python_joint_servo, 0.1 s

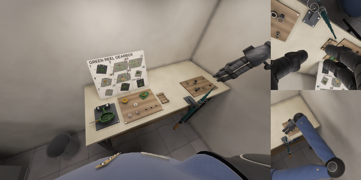R joints 19 119 -15 127 -51 39 -3, 511 -484 267, 16 42 -89, -77 62 15, 30, tips 0 -27 177, 15 26 178, -15 25 178. Torso joints 599. Base. Camera 130 -9 592, 66 -1 -75, -2 -100 0
arm.servo_j([0.331, 2.080, -0.257, 2.209, -0.886, 0.686, -0.060])
arm.gripper.move(0.030)
arm.move_thumb(0.000, -0.027, 0.177)
arm.move_index(0.015, 0.026, 0.178)
arm.move_middle(-0.015, 0.025, 0.178)
torso.move(0.599)
base.move(0.000, 0.000, 0.000)

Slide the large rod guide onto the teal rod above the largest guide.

arm.servo_j([0.405, 2.049, -0.288, 2.257, -0.895, 0.513, 0.277])
arm.gripper.move(0.029)
arm.move_middle(-0.015, 0.025, 0.179)
